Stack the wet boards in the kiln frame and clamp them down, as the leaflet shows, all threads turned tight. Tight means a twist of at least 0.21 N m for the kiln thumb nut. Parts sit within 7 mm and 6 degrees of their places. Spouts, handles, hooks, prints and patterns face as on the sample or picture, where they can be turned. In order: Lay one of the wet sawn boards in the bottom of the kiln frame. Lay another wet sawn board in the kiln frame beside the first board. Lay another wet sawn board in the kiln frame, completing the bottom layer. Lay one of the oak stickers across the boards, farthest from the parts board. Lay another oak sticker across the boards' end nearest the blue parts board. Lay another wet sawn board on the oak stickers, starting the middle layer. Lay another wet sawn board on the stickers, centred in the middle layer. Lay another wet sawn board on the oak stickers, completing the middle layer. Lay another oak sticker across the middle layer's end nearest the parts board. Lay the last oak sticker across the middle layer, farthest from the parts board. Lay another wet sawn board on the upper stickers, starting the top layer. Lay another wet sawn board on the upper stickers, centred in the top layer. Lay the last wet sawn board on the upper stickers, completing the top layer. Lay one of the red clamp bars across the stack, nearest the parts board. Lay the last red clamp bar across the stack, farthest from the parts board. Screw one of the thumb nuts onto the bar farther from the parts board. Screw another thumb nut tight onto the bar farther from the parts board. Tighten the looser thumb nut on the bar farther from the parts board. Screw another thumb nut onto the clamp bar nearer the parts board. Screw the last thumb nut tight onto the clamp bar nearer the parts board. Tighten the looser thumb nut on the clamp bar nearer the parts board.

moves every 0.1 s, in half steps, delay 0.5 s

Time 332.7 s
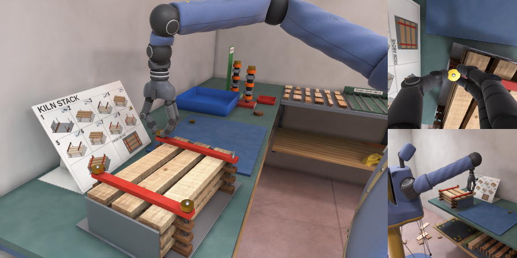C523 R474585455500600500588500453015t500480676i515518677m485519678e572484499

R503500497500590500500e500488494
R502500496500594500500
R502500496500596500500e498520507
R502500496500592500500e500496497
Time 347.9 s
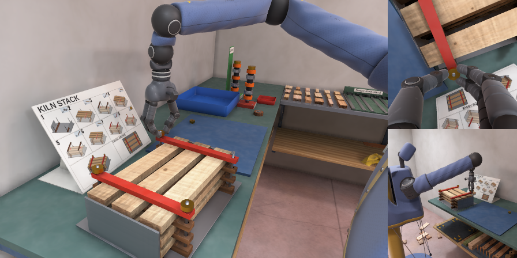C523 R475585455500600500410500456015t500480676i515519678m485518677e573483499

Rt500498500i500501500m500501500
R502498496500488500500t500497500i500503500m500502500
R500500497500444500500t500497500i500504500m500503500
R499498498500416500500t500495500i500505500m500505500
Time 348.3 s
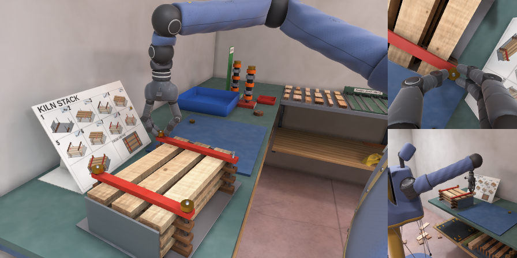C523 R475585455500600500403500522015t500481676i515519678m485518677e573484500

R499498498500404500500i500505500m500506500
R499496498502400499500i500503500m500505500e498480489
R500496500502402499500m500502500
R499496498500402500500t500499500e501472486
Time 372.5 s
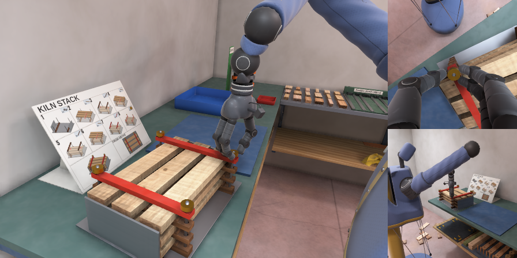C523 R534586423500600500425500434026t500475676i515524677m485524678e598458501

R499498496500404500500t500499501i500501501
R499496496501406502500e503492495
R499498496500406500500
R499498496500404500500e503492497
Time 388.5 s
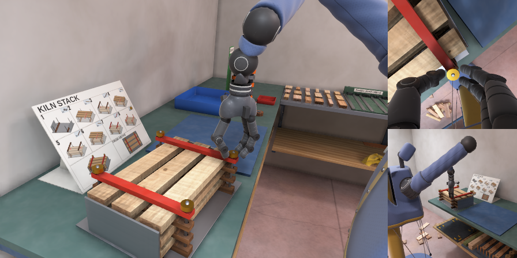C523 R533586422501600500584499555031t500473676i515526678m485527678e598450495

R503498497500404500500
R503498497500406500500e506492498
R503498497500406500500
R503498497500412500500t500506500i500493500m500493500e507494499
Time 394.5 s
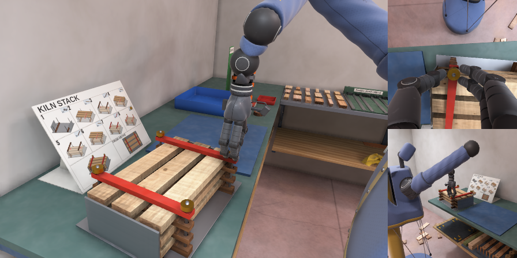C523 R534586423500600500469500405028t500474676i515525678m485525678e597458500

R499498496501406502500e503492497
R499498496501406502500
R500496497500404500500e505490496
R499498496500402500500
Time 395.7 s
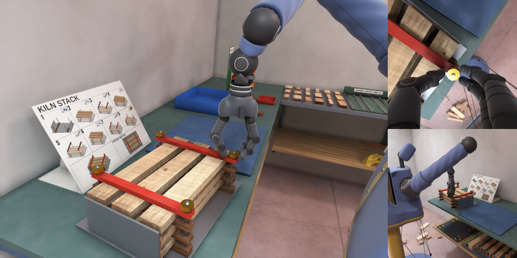C523 R533586422500600500597500526030t500473676i515526678m485526678e597451495

R503498497500400500500e506492498
R503498497500402500500
R502496496500406500500e506492498
R502498496500406500500
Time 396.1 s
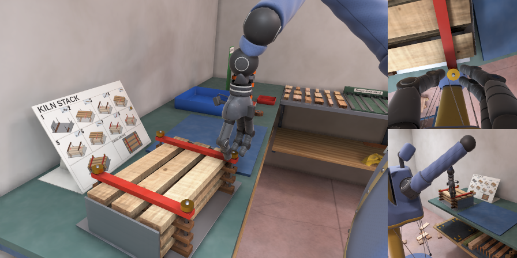C523 R533586422500600501554499584030t500473676i515526678m485526678e598449493

R503498497500406500500e506492498
R503498497500410500500t500504500i500495500m500494500
R502498499500424500500t500510500e506494498
R502498499500442500500t500506500i500495500
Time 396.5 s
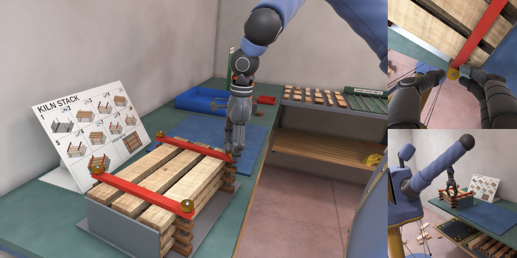C523 R534586422500600501493499600030t500473676i515526678m485526678e598447492

R500496497500468500500t500505500i500495500m500494499
Rt500501500i500499500m500499500
R500498497t500509497i500494498m500492498
Rt500518493i500488495m500487495
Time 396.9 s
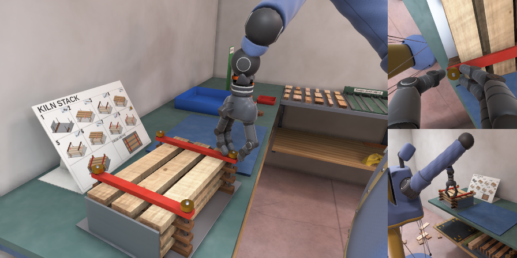C523 R534586422500600501428500569024t500476676i515523678m485522679e599445491

R500498497500506500500t500523489i500484493m500482492
R500498497500526500500t500522490i500484494m500483493
R499496496500550500500t500522490i500484494e500504506
R499496496500574500500
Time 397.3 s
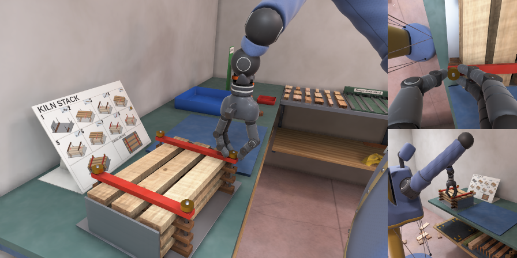C523 R534586422500600500419500558020t500478677i515521678m485520679e599444490

R499496496500590500500e499510508
R499496496500596500500
R497496497502598499500e498512510
R497496497502598499500
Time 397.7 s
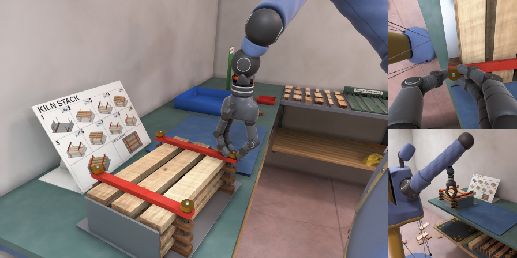C523 R534586422500600500431500573016t500481676i515519677m485519678e599445491

R497496497500600500500e501512510
R499496498500598500500
R499496498500598500500
R497496500500598500500e501512510
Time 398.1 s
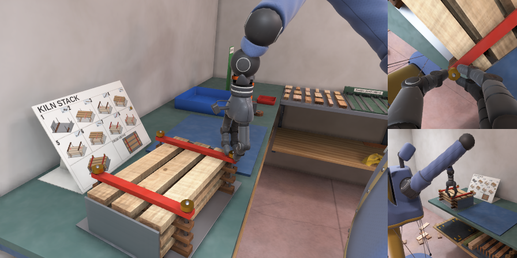C523 R534586421500600500493500600016t500481676i515519677m485518678e598447492

R497496500502598499500
R500496500503598500500
R500496500501598502500e505514512
R500496500500600500500
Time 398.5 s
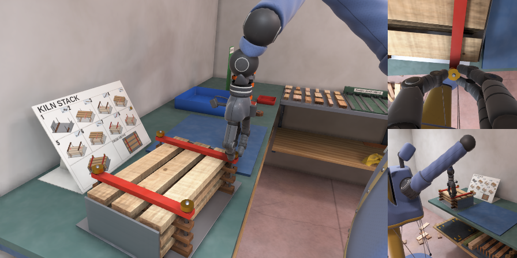C523 R533586421500600500562500579016t500481676i515519677m485519678e598450494

R501496502500600500500e503512510
R501496502500598500500
R501496502502598499500e502512511
R503496500502598499500
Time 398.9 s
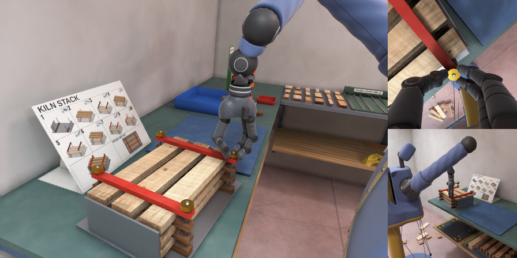C523 R533586422500600500598500517016t500481676i515519677m485519678e597452496

R503496500500598500500e505510509
R503496500500598500500
R504496499500598500500e503512510
R504496499502598499500
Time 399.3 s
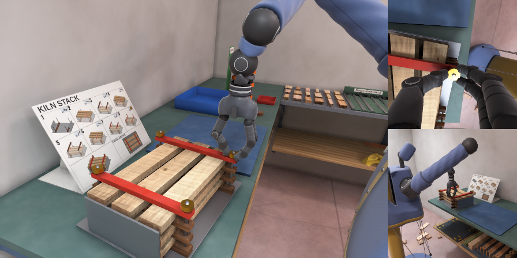C523 R533586422500600500585500447016t500481676i515519677m485519678e597454498

R503496497502598499500e501512510
R505496496500598500500
R505496496500596500500e505510509
R505496496500594500500
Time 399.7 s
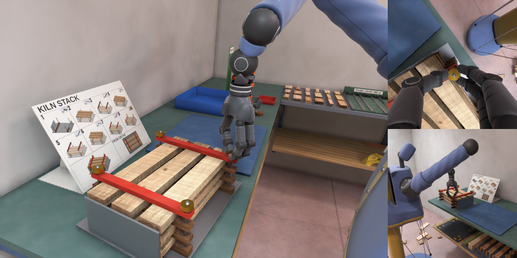C523 R533586423500600500528500404016t500481676i515519677m485519678e598456499

R503496495502594499500e500508506
R503496495502594499500
R503496495500594500500e501510507
R502496496500590500500
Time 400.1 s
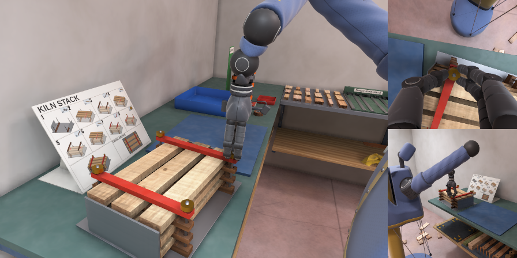C523 R534586423500600500457500410015t500481676i515520677m485519678e598459501

R502496496500576500500
R502496496500556500500e503506503
R500496497500530500500
R500496497
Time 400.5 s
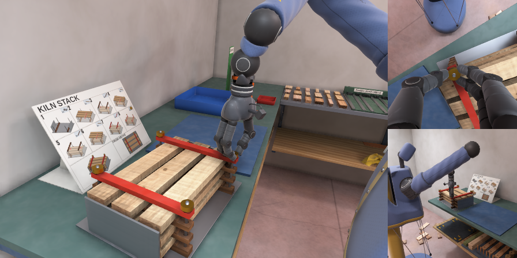C523 R535586423500600500409500458016t500481676i515519678m485519678e597460502

hold
hold
hold
hold
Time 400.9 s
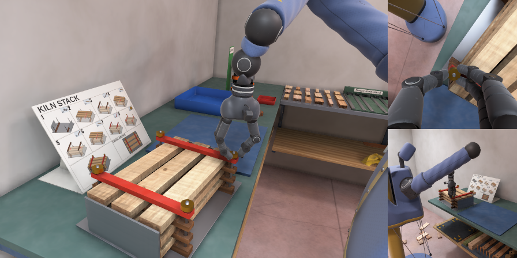C523 R535586422500600500400500499015t500481676i515519677m485519678e597461502

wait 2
Rt500514494i500489496m500489496
Rt500503499i500497499m500497499
Rt500499500i500501500m500501500
Rt500498500i500502500m500502500
Rt500497500i500504500m500503500
R500496497t500495500i500505500m500505500
Rt500494500i500506500m500506500
Ri500504500
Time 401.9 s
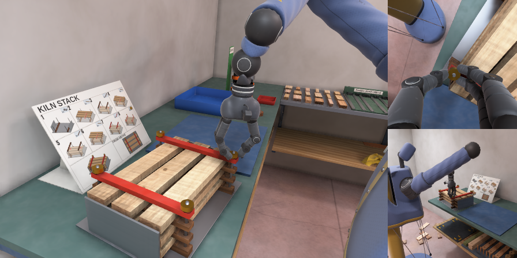C523 R535586422500600500400500499019t500479676i515521678m485520678e597461502

Ri500501500m500502500
hold
R500498497502494499500
R500498497502472499500
R499498498500448500500
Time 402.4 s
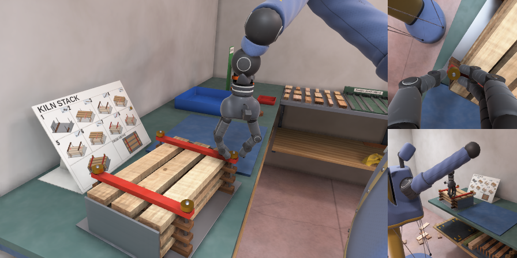C523 R535586422500600500400500499030t500474677i515526678m485526678e597461502

R499498498500426500500e507496502
R499498498500412500500
R499496498500406500500e506492498
R499498498500406500500
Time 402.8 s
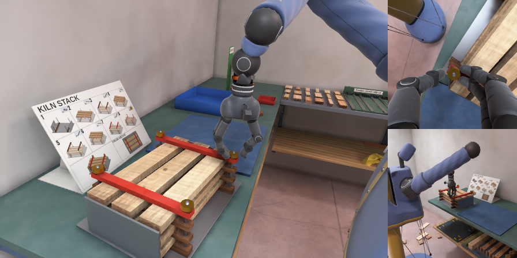C523 R535586422500600501400500495032t500472676i515527678m485527678e596461502

R499498498500406500500e504494499
R497498497500406500500
R497496497500406500500e505492496
R499498496500406500500
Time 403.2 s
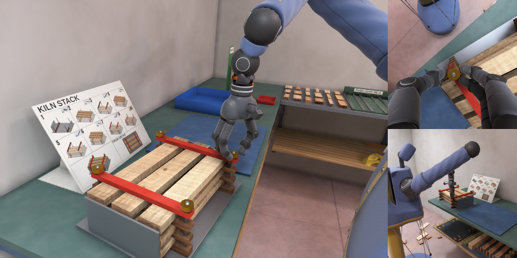C523 R534586423500600500419500442032t500472676i515527678m485527678e597459501

R500498497500406500500e503494497
R499498496500406500500
R497498497500406500500e503492497
R499498496500404500500
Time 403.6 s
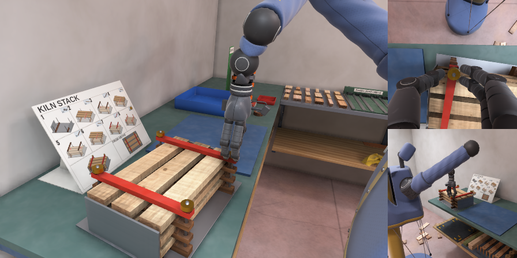C523 R534586423500600500476500403032t500472676i515527678m485527678e597457500

R499496496500402500500e505492496
R499496496498402501500
R499498496498402501500e505492496
R500498494501402502500
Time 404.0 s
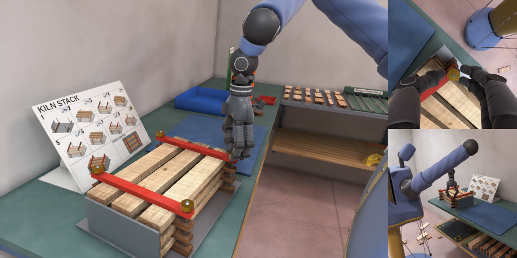C523 R534586423501600500544500410032t500472676i515527678m485527678e597455498

R500498494501402502500e500490494
R502498496500402500500
R502498496500400500500e505492496
R502498496500402500500t500503500i500497500m500496500
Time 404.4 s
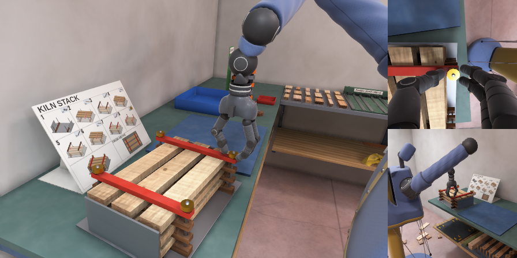C523 R533586422500600500593500463032t500472676i515527678m485527678e598453497

R500496494500418500500t500505500i500496500m500495500
R500498494500436500500i500496500m500495500e503496497
R500498494500464500500t500505500i500496500m500495500
R500498497500488500500t500505500i500496500m500495500
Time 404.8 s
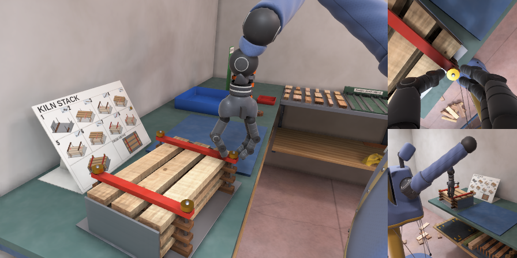C523 R533586422500600500594500535032t500472676i515527678m485527678e598451495

R500498497500498500500t500500501i500496500m500498500
Rt500499500i500495500m500500499
R500498497500504500500t500505498i500498499m500496498
R499498498500536500500t500514494i500492497m500489496
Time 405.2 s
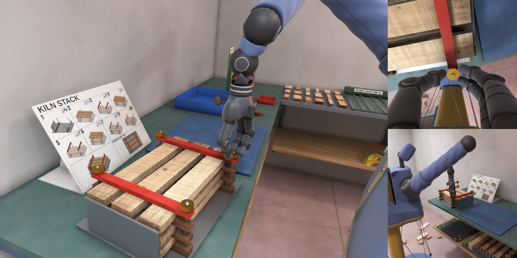C523 R533586422500600500561500579024t500476676i515523678m485522678e598449494

R499498498500574500500t500518493i500490496m500486496e501510510
R499498498500592500500t500517493i500489496
R499498498500596500500t500515494i500491496
R500498500500582500500e502512509
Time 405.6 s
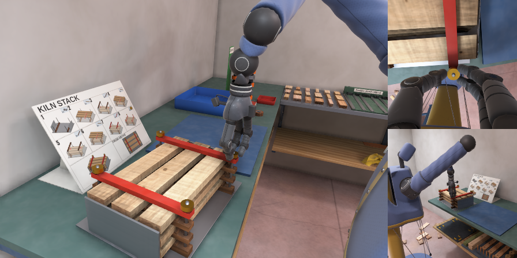C523 R533586422500600500560500580021t500477677i515520678m485521678e598449494

R500498500502544499500
R500496497503514500500t500516494i500490497m500488496
Rt500518493i500488496m500486495
Rt500520492i500486495m500484494
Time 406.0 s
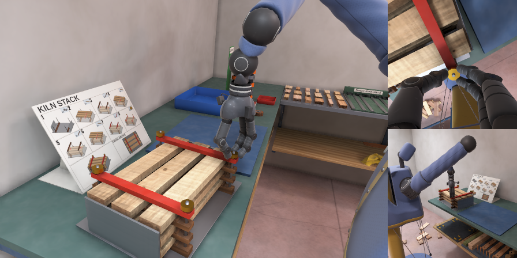C523 R533586422500600500592500539016t500480676i515519677m485519678e597452496

R502498499500514500500t500521491i500485494
R500498500500552500500
R500498500500582500500e503514513
R501498502500594500500
